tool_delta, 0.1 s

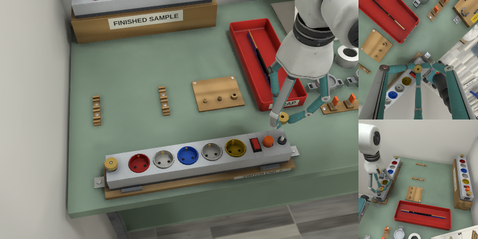R 186 537 399, 0 100 0, 37 0 -93, 18, tips 0 -15 198, 13 8 199, -13 8 199. Camera 645, -2 80 59, 100 2 0

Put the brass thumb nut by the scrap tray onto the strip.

R502515498500500439485t500512496i486489494m515490494
